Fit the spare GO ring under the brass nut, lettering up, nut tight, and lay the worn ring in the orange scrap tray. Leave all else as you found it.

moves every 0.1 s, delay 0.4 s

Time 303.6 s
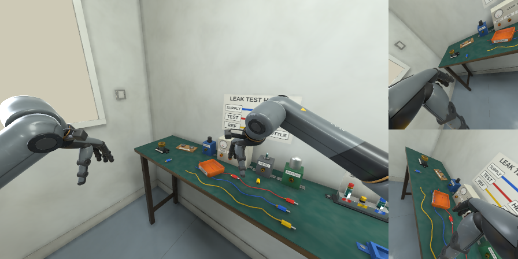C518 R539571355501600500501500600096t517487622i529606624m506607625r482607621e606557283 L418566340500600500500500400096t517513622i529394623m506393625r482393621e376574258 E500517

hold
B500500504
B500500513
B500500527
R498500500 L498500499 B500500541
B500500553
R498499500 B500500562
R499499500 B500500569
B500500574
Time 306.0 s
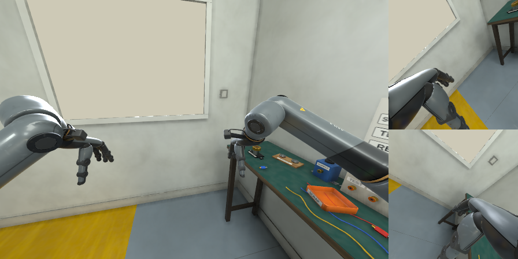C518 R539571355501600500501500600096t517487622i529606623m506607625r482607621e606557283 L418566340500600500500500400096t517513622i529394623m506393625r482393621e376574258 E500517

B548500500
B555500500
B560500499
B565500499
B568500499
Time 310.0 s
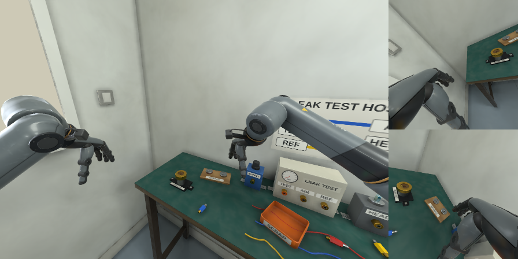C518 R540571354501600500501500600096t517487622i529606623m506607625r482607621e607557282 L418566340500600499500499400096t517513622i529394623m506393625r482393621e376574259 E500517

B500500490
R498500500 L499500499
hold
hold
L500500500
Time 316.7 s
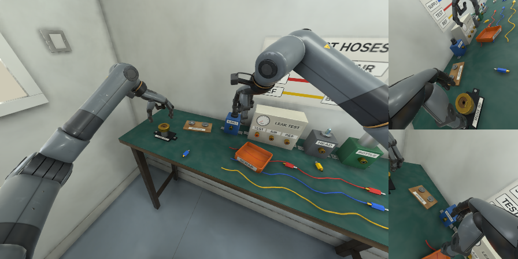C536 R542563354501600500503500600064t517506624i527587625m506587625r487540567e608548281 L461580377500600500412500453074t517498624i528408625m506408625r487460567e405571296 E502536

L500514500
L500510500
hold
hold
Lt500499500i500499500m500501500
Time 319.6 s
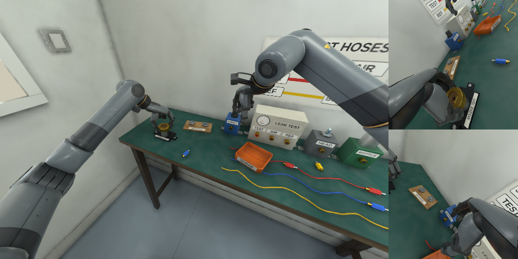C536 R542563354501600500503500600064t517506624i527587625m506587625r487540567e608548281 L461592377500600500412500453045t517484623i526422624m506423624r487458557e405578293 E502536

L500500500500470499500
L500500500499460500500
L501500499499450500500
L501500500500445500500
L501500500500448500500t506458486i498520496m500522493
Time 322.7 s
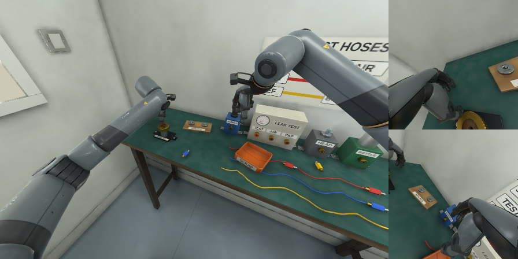C536 R542563354501600500503500600064t517506624i527587625m506587625r487540567e607548281 L455590390500600500516500401048t518479623i527414625m506414625r487460567e410577297 E502536

R503501500 L529500515t509501501
L515500526t508496501
R499501502 L498501530t505492501
L482500524t502491501
R497499500 L470500514t499491500
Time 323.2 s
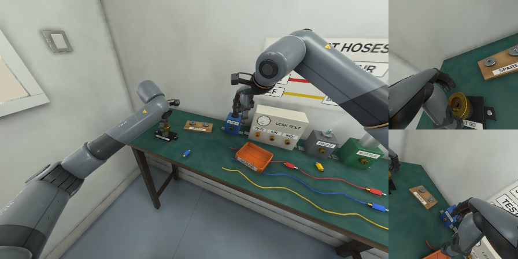C536 R543562354501600500503500600064t517506624i527587625m506587625r487540567e608548281 L463591381500600500515500401070t511501623i527414625m506414625r487460567e410580296 E502536

R497499500 L465500499t495493500
L467501484t493500500
R497499499 L481502472t491508500e473507483
L499502467t491515500
L519503473t495519500
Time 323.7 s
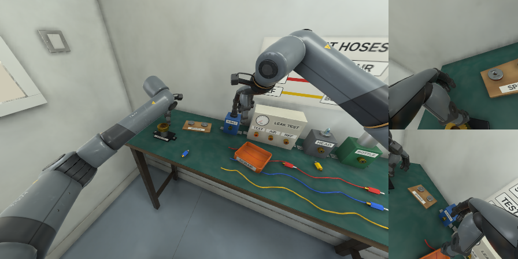C536 R542563354501600500503500600064t517506624i527587625m506587625r487540567e607548281 L462590393500600500516500401060t527490624i527414625m506414625r487460567e415576300 E502536

R504500499 L530502485t499516500
R505501500 L535501501t504510500
L530500515t507502501
L515500526t507497501
L498501530t505493501
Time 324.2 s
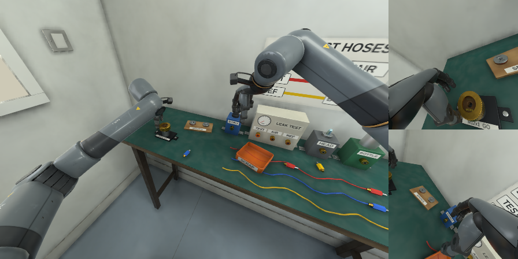C536 R542562354501600500503500600064t517506624i527587625m506587625r487540567e608548282 L456590382500600500516500401060t510490623i527414625m506414625r487460567e407579294 E502536

R497500501 L481500524t502491500
L470500514t499489500
R497499500 L465500498t495492500
L466502484t493499500
R497499499 L481503472t491508500e473508482
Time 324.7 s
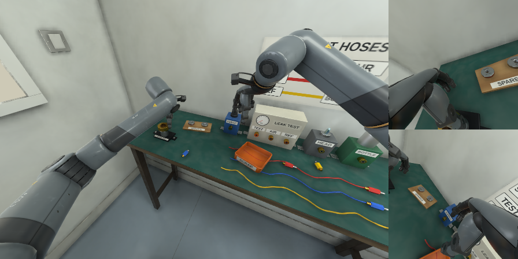C536 R543563354501600500503500600064t517506624i527587625m506587625r487540567e607548281 L466590389500600500516500401072t520503623i527414625m506414625r487460567e416576300 E502536

L499503467t491514500
R502500499 L519503473t495516500
R505500499 L530502483t499512500
L524501487t503506501
R502500500 L512501488t505501501
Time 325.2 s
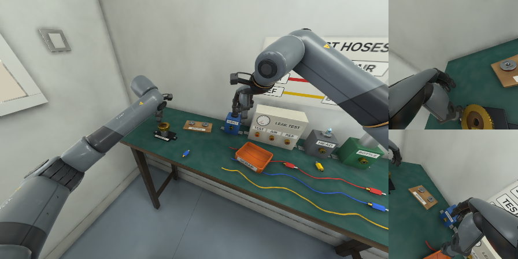C536 R542563354501600500503500600064t517506624i527587625m506587625r487540567e608548281 L453589388500600500517500401049t517480623i527414625m506414625r487460567e408577295 E502536

R500500500 L502500491t504497501
R498500500 L498500496t503495501
R498500500 L497500499t502495500
hold
Lt501500500i500502500m500503500
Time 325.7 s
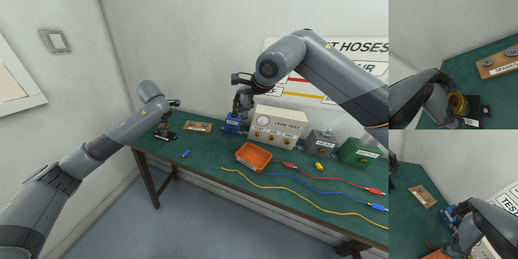C536 R543563354501600500503500600064t517506624i527587625m506587625r487540567e607548281 L462590378500600500516500401068t514498623i527414625m506414625r487460567e407580294 E502536

L501502499t500495500i499507500m500509500
L501503499t500490500i499511500m500511500
L500503500t500489500m500505500
Lt500496500m500499500
Lt501494499i500504499m500505498
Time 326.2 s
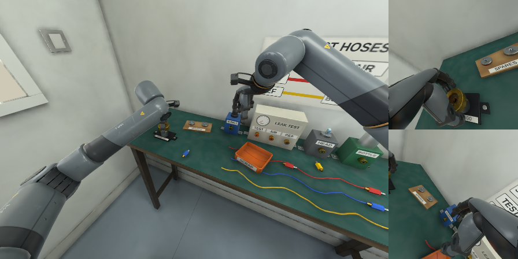C536 R542563354501600500503500600064t517506624i527587625m506587625r487540567e608548281 L462590377500600500516500401062t517493624i527414625m506414625r487460567e407580293 E502536

Lt502478496i499512498m500513496r500500498
Lt503463490i498519496m500520494r500500497
Lt504459487i498522495m500521493
Lt504458486i498523494m500522493r500500497
Lt504459487r500500497
Lt504462489i498521495m500521494
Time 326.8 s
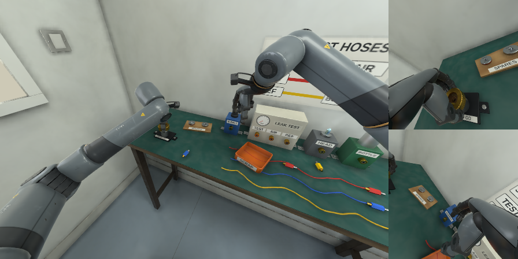C536 R542563354501600500503500600064t517506624i527587625m506587625r487540567e608548281 L462591377500600500516500401046t517486623i526423625m506423624r487460566e407581293 E502536

Lt503468491i499518496m500518495r500500497
L500499500t502474494i499515497m500514496
L500496500t502481497i499511499m500511498r500499497
L500493499t501484498i499510499m500510498
L500493499t501485498i499509499m500509498r500499498
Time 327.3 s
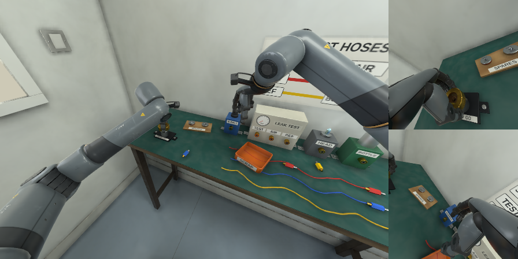C536 R542563354501600500503500600064t517506624i527587625m506587625r487540567e607548281 L462591377500600500516500401045t516485624i526424625m506423624r487460561e407581293 E502536

Lt501485498i499508498r500499498
Lt502481497i499509498m500509498r500499499
Lt502474495i499512498m500513497r500499499
L500498500t503467492i499516497m500516495r500499500
L500492500t503466492i499517497m500517495
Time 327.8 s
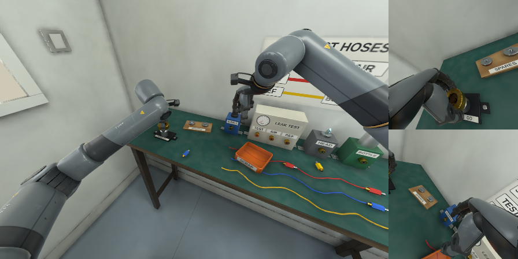C536 R542563354501600500503500600064t517506624i527587625m506587625r487540567e608548281 L462589377500600500516500401046t516487624i526424625m506424625r487459558e407580294 E502536

L500485500500501500500
L499478500500508500500t503469493i499516497m500516496
L496475502500515500500t504471494i499514497m500514496
L489479506500518500500t503474495i499512498m500513497
R496500501 L482485511501519500500t503476496i499511498m500512497
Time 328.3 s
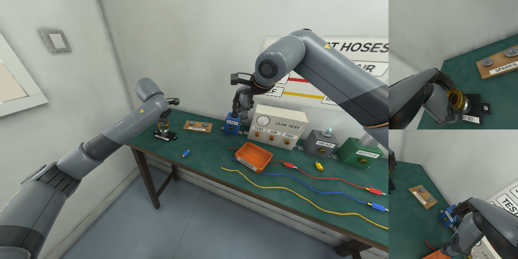C536 R542563354501600500503500600064t517506624i527587625m506587625r487540567e608548281 L462587377500600500516500401045t516486623i526425625m506424625r486457557e407580294 E502536

R480504506500499500500 L477492514501519500500t502478496m500511497
R461507511500498500500 L476497514500519500500t502479497i499510498m500510497
R452510513500497500500 L476499514500519500500t502480497
R450509513500497500500 L476500515501519500500t502479497
R451509512500497500500 L477500514501519500500t503476496i499511498m500511497
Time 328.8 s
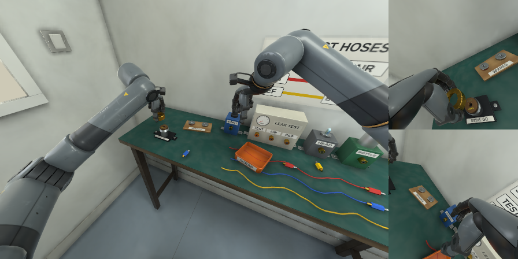C536 R541563355501600500503500600064t517506624i527587625m506587625r487540567e607548281 L456577380500600500487500401046t516486624i526424625m506424625r486457557e405575294 E502536

R451509512501497500500 L477500514500519500500t503474495i499512498m500512497
R452509513501497500500 L476501514500519500500t503473495
R452509513501497501500e462503517 L478500513501518500500
R452509513501497501500e460503515 L487499508501511500500
R452509512500497500500e457502513 L496499503
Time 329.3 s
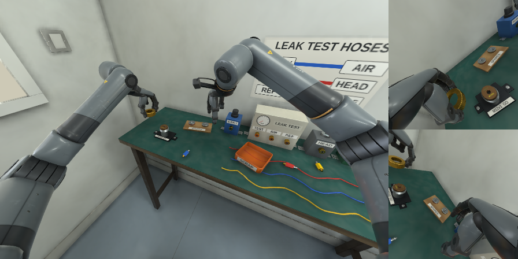C536 R518567361501600499498501600064t517506624i527587625m506587625r487540567e591548295 L445577387500600500456500410046t516487624i526425625m506424625r486457557e402571293 E502536

R452508512500497500500e456499510
R452509512501497501500
R452510513501497501500 L500500499t502475495
R453510513501497501500
R457509512501497501500
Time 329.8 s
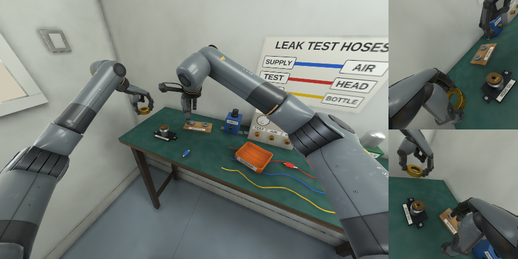C536 R490573369501600499492501600064t517506624i527587625m506587625r487540567e569549304 L436578393500600500436500423046t517486624i526424625m506424625r486457557e405567296 E502536

R463508510
R479504506501499500500
R493501502
hold
hold
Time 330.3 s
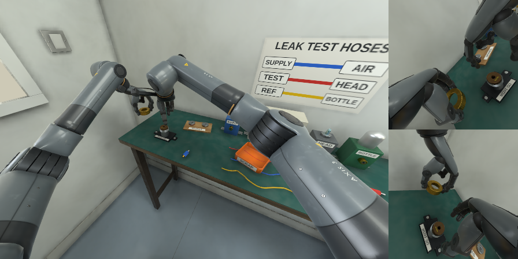C536 R465578376500600499487501599064t517506624i527587625m506587625r487540567e545547305 L436578392500600500436500423046t517486624i526424625m506424625r486457557e405567296 E502536

hold
hold
hold
L499499499
hold
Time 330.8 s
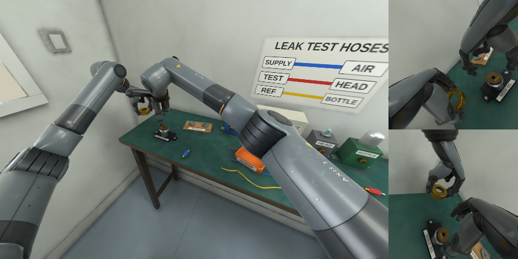C536 R462579377500600500486500599064t517506624i527587625m506587625r487540567e538546304 L436578392500600500436500423046t517486624i526424625m506424625r486457557e404567296 E502536

hold
L500500500
hold
R501506499
R501518499
R502525499
